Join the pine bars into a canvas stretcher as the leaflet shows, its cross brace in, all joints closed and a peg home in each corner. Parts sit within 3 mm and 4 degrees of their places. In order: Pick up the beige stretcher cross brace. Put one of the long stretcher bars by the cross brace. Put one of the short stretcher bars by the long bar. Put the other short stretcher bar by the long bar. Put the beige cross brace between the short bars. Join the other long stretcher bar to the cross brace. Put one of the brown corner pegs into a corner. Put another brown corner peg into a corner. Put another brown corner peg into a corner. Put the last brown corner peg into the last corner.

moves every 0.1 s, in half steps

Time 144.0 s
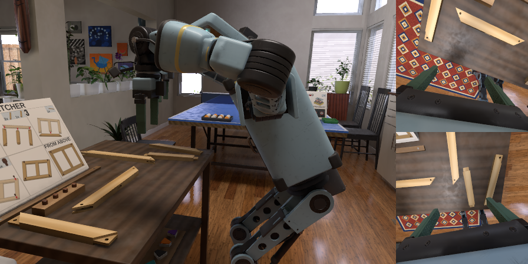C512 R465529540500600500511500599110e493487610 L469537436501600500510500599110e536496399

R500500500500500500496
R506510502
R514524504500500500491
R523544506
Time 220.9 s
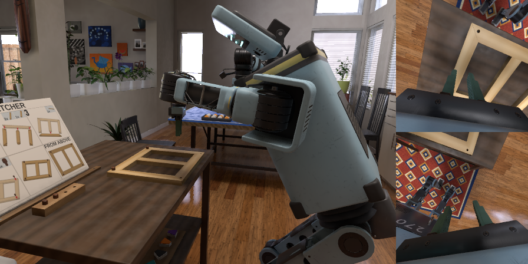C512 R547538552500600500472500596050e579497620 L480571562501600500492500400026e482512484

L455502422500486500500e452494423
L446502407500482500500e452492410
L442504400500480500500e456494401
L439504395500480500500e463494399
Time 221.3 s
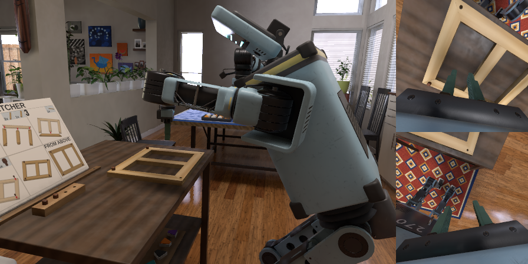C512 R547538552500600500472500596050e579497620 L469571542500600501505501400026e471511465

L437504394498480499500e472498397
L439504395498480499500e479500399
L439502395500482500503e486504399
L439504395500482500500e492502405
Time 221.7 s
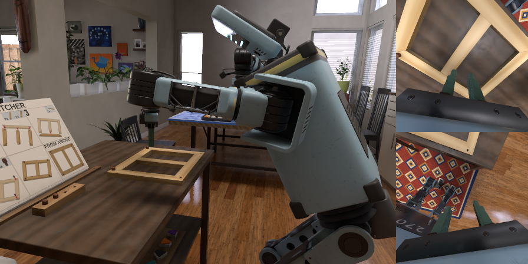C512 R547538552500600500472500596050e579497620 L456572518500600501520501402029e466511442

L441504395498480499500
L441504395498480499500
L439504395500480500500
L439504395500480500500e513504419
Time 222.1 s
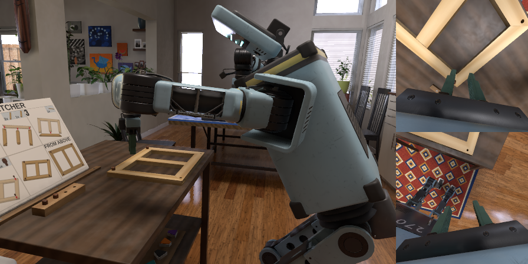C512 R547538552500600500472500596050e579497620 L442573495500600501534501406029e467513422

L439504395498480499500e514502431
L439502395498480499500e517504438
L439502395500480500500e521506437
L439502395500482500500e518508449
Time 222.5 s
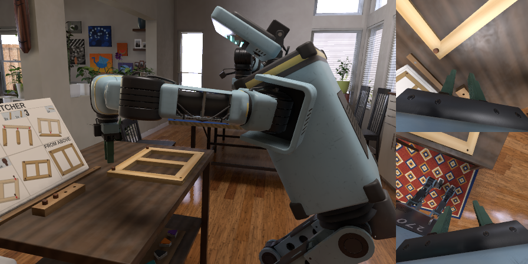C512 R547538552500600500472500596050e579497620 L429574471500600500549500413029e471514407

L441506395500482500500e519510453
L441506395500480500500e517506461
L439502395500480500503e511504474
L439502395499480502500e507506481
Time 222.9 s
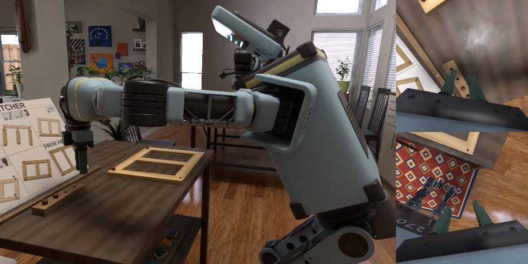C512 R547538552500600500472500596050e579497620 L416575448501600501561500421031e475515399

L443506398499480502500e506508487
L447510405498482499500e502504499
L455512422498486499500
L471522453499492502500
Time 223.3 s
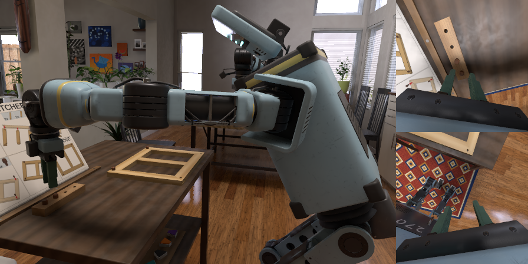C512 R547538552500600500472500596050e579497620 L405576429501600500570500429032e475517398

L487530480499496502500
L495520495
hold
hold
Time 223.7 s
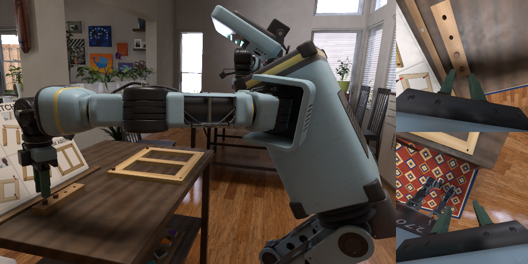C512 R547538552500600500472500596050e579497620 L402581424500600500572500431032e474519398

hold
L499514502
L499528502
L499532502
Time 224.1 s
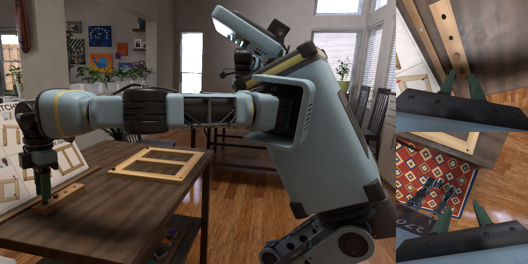C512 R547538552500600500472500596050e579497620 L402584424500600500572500431032e474520399

L500528500
L500516500
hold
hold
hold
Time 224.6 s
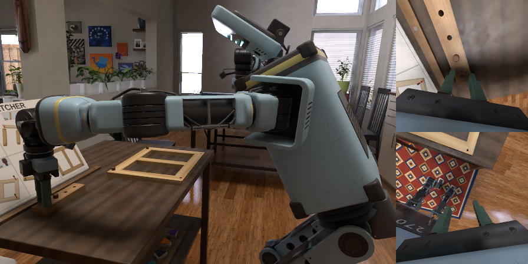C512 R547538552500600500472500596050e579497620 L402588424500600500572500431032e474521399

hold
L500500500500500500468
hold
hold
hold
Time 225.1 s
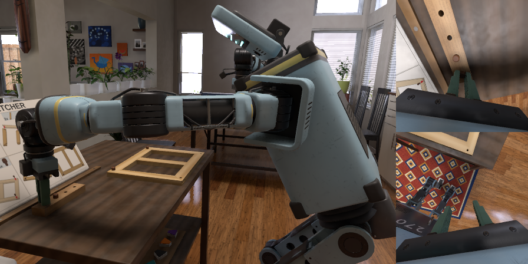C512 R547538552500600500472500596050e579497620 L402587424500600500572500431013e474521399

hold
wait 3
L500482500
L501460502
L516446519500506500500
